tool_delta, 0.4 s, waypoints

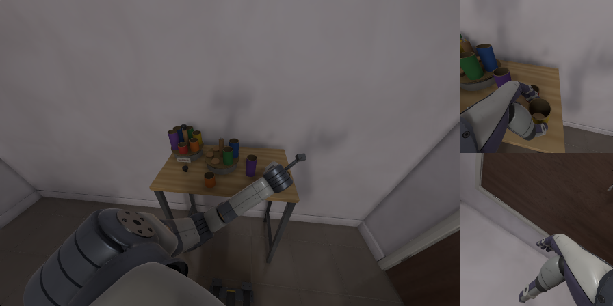R 501 176 123, 22 -11 97, 97 -5 -22, 96, tips 15 -12 123, 21 106 124, 4 106 125, -13 107 122, -28 104 102. L 238 497 487, 59 77 24, 37 0 -93, 45, tips 15 -15 124, 24 -75 125, 6 -75 125, -10 -40 59, -21 -40 54. Head 41 37. Camera 588, 0 60 80, 100 0 0

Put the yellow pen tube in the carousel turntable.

R500499500500500500500 L469454420510500487485t501486498i499507499m500508498r500499498l500499498
